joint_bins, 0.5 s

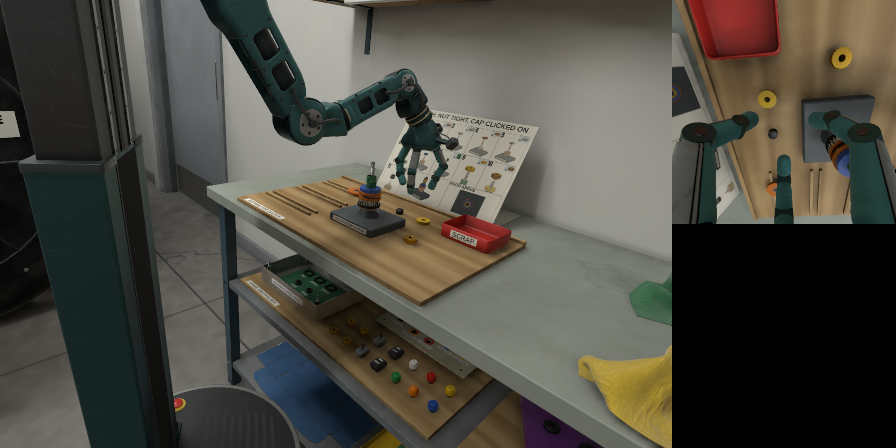R joints -23 25 87 -17 -76 -154, 551 165 119, 1 1 -100, -100 7 -1, 67, tips 0 -43 152, 36 21 152, -36 21 153. Torso joints 760. Base. Camera 153 -738 398, 20 90 -38, 98 -19 6

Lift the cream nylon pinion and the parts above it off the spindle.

107 107 223 115 52 121 123 128 128 128 128 128 128 128 128 128 128 128 128 128
